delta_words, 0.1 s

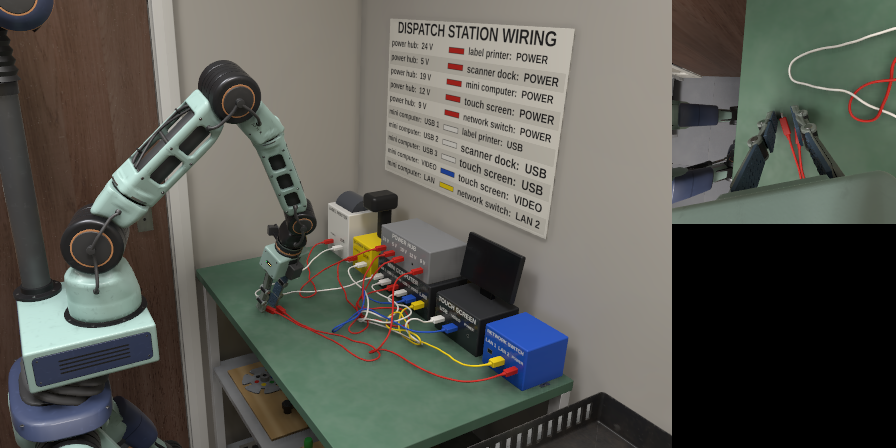R -163 704 1335, -31 91 29, 69 0 72, 27. Base. Camera 730, 0 35 94, 100 -1 0

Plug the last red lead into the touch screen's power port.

R right 0 tipaway 0 B500500500
